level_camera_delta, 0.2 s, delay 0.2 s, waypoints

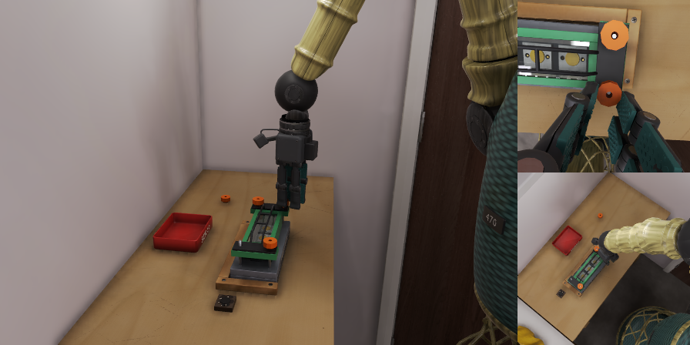R 75 381 911, -1 100 0, 38 0 92, 24. Camera 1364, 0 34 94, 100 -1 0

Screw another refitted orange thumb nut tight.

R502499504500462499508
